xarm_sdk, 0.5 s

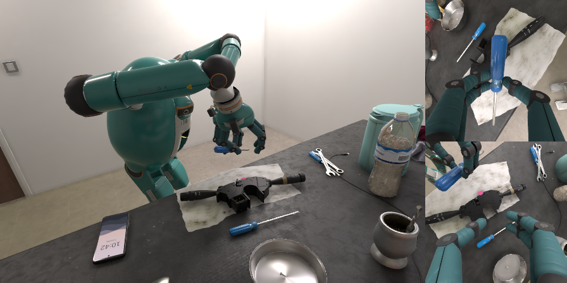R 488 -399 197, 18 37 -91, 96 11 24, 34, tips 0 -26 145, 12 25 147, -12 25 147. L 410 -279 129, 23 -52 -82, -89 23 -40, 16, tips 0 19 145, 12 -15 146, -12 -15 146. Camera 582 -973 493, -28 86 -42, 96 28 -8
right.set_servo_cartesian([487.9, -399.4, 196.8, 165.4, -19.8, 101.6])
right.set_gripper_position(227)
right.move_thumb(0.0, -26.0, 145.2)
right.move_index(11.5, 25.0, 146.8)
right.move_middle(-11.5, 24.6, 146.6)
left.set_servo_cartesian([409.6, -279.3, 128.9, -154.2, -24.0, -115.8])
left.set_gripper_position(111)
left.move_thumb(0.0, 18.5, 145.3)
left.move_index(11.5, -14.9, 146.3)
left.move_middle(-11.5, -15.2, 146.3)

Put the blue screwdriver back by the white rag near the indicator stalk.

right.set_servo_cartesian([500.2, -418.4, 168.5, 174.1, -8.2, 93.8])
right.set_gripper_position(229)
right.move_thumb(0.0, -26.1, 145.2)
right.move_index(11.5, 24.9, 146.9)
left.set_servo_cartesian([362.5, -301.4, 105.2, -162.4, -11.4, -123.4])
left.set_gripper_position(10)
left.move_thumb(0.0, 9.3, 142.4)
left.move_index(11.5, -8.6, 144.4)
left.move_middle(-11.5, -7.7, 143.7)
